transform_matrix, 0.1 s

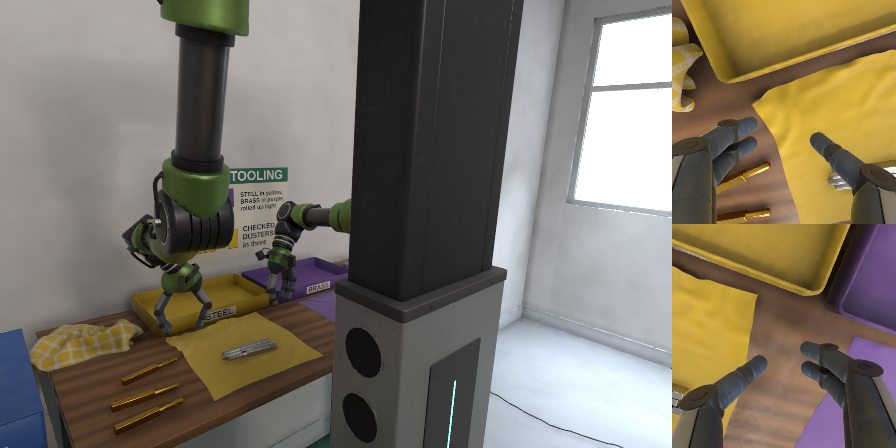R 472 -152 895, 2 -3 -100, 41 -91 3, 34, tips 0 -26 145, 12 25 147, -12 25 147. L 474 126 894, 0 0 -100, -38 -93 0, 54, tips 0 36 145, 12 -35 147, -12 -35 147. Base. Camera -428 458 1344, 73 -66 -21, -66 -75 4
right matrix: 0.910 0.413 0.024 0.472 0.414 -0.910 -0.028 -0.152 0.010 0.035 -0.999 0.895; gripper: 0.034; thumb: 0.000 -0.026 0.145; index: 0.012 0.025 0.147; middle: -0.012 0.025 0.147
left matrix: 0.925 -0.379 0.001 0.474 -0.379 -0.925 0.001 0.126 0.001 -0.002 -1.000 0.894; gripper: 0.054; thumb: 0.000 0.036 0.145; index: 0.012 -0.035 0.147; middle: -0.012 -0.035 0.147
base: 0.000 0.000 0.000

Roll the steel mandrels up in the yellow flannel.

right matrix: 0.820 0.572 0.036 0.451 0.573 -0.819 -0.040 -0.164 0.007 0.054 -0.999 0.899; gripper: 0.033; index: 0.012 0.024 0.146; middle: -0.012 0.024 0.146
left matrix: 0.850 -0.527 0.000 0.455 -0.527 -0.850 0.001 0.108 0.000 -0.001 -1.000 0.897
